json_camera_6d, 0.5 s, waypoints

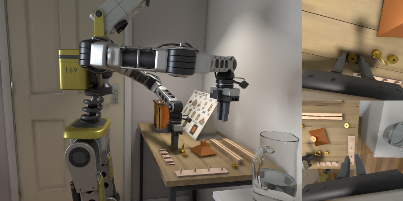R 284 68 851, -2 99 15, 42 14 -90, 16. L 125 239 1148, -3 99 14, 19 14 -97, 36. Base. Camera 1199, 2 -99 -14
{"right": {"position": [0.284, 0.068, 0.851], "rotation": [0.909, -0.042, 0.415, 0.417, 0.142, -0.898], "gripper": 0.016}, "left": {"position": [0.125, 0.239, 1.148], "rotation": [0.982, -0.002, 0.189, 0.187, 0.144, -0.972], "gripper": 0.036}, "base": [0.000, 0.000, 0.000]}

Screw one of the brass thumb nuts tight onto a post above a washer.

{"right": {"position": [0.284, 0.068, 0.851], "rotation": [0.909, -0.043, 0.414, 0.416, 0.142, -0.898], "gripper": 0.016}, "left": {"position": [0.124, 0.245, 1.149], "rotation": [0.982, -0.003, 0.188, 0.186, 0.144, -0.972], "gripper": 0.012}, "base": [0.000, 0.000, 0.000]}
